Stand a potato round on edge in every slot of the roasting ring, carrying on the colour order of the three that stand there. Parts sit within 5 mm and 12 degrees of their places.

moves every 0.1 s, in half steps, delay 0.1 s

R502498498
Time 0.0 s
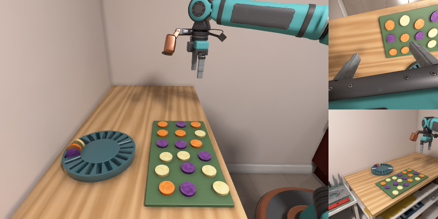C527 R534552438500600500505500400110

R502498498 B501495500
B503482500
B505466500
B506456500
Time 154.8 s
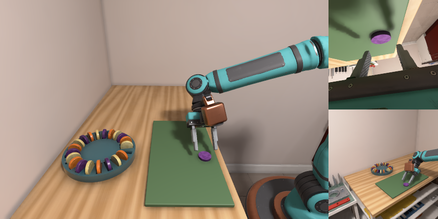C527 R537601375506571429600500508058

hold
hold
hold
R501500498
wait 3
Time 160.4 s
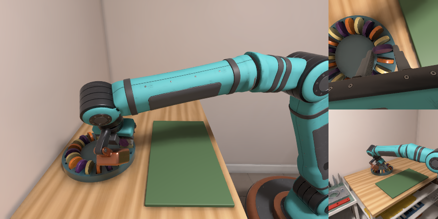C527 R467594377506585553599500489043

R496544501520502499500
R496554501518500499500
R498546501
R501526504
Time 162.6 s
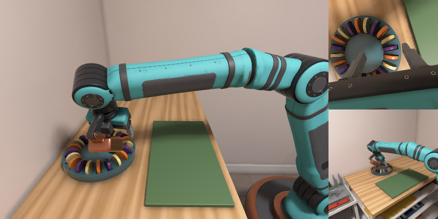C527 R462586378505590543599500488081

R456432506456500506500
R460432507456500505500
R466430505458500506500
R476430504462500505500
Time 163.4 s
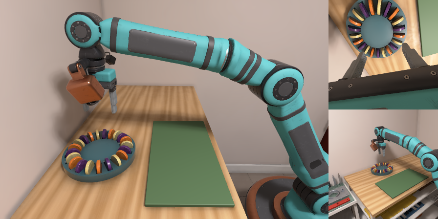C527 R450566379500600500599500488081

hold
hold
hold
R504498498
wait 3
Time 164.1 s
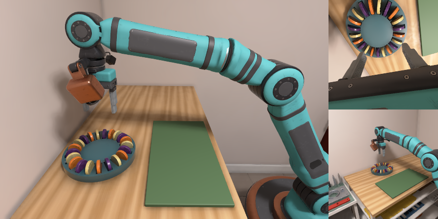C527 R450566379500600500599500488081

hold
hold
hold
hold
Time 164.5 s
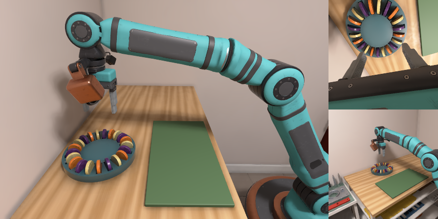C527 R450566379500600500599500488081

hold
hold
hold
hold
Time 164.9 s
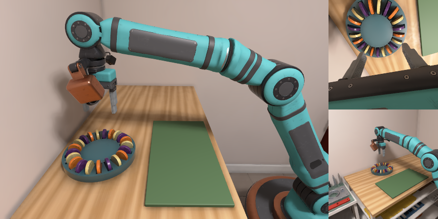C527 R450566379500600500599500488081

done
